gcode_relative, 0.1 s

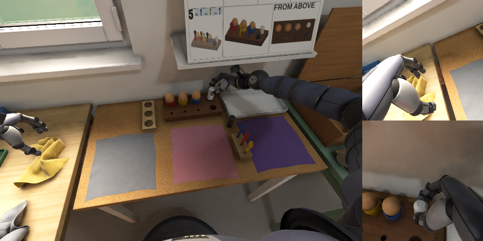R 679 -263 95, 11 60 -79, 99 -10 6, 23, tips 15 26 124, 24 64 125, 6 64 125, -10 43 56, -22 42 51. L 430 350 213, 3 -17 -98, -98 -17 0, 65, tips 15 -7 124, 24 -87 125, 6 -87 125, -10 -40 66, -21 -39 59. Base. Head -10 52. Camera 124 -13 609, 61 -11 -79, -17 -98 0

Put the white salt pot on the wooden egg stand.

T1 G91 G1 X1.2 Y-0.3 Z-0.3 A-0.1 B-0.4 C-0.3 S8.3
T2 G91 G1 X0.0 Y0.0 Z0.0 A0.0 B0.0 C0.0 S65.6
